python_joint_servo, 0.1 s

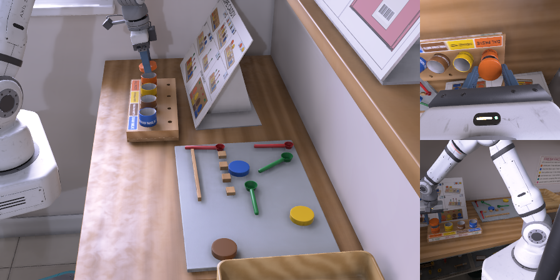R joints -33 28 107 -12 40 62, 517 267 926, 15 -6 -99, 34 94 -1, 52. Torso joints 480. Camera 65 -1147 1626, 35 76 -55, 91 -42 1
arm.servo_j([-0.583, 0.492, 1.876, -0.206, 0.694, 1.083])
arm.gripper.move(0.052)
torso.move(0.480)

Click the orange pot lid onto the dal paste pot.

arm.servo_j([-0.581, 0.496, 1.881, -0.206, 0.680, 1.082])
arm.gripper.move(0.042)
